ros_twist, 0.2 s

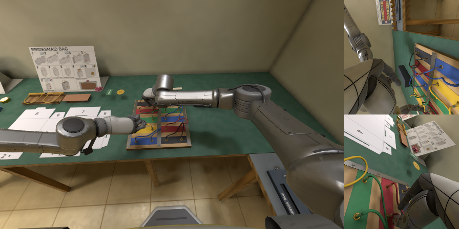R 697 93 72, 17 -10 -98, 51 86 0, 5, tips 16 35 135, 17 66 136, 7 47 80, -11 44 72. L 501 149 171, 81 -13 -57, 15 99 0, 42, tips 12 -11 130, 16 -91 132, 6 -47 80, -11 -44 71. Base. Head -2 49. Camera 134 -1 629, 66 -3 -75, -4 -100 0

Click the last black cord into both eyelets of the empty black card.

right_twist: {linear: {x: -0.004, y: -0.007, z: 0.087}, angular: {x: 0.16, y: 0.26, z: -0.41}}
right_gripper: {position: 0.005}
right_thumb: {thumb_x: 0.000, thumb_y: 0.000, thumb_z: 0.000}
right_index: {index_x: 0.000, index_y: 0.000, index_z: 0.000}
right_middle: {middle_x: 0.000, middle_y: 0.000, middle_z: 0.000}
right_ring: {ring_x: 0.000, ring_y: 0.000, ring_z: 0.000}
left_twist: {linear: {x: 0.000, y: 0.000, z: 0.000}, angular: {x: 0.00, y: 0.00, z: 0.00}}
left_gripper: {position: 0.043}
left_thumb: {thumb_x: 0.000, thumb_y: 0.000, thumb_z: 0.000}
left_index: {index_x: 0.000, index_y: 0.000, index_z: 0.000}
left_middle: {middle_x: 0.000, middle_y: 0.000, middle_z: 0.000}
left_ring: {ring_x: 0.000, ring_y: 0.000, ring_z: 0.000}
cmd_vel: {linear: {x: 0.000, y: 0.000}, angular: {z: 0.00}}
head: {pan: 0.00, tilt: 0.00}
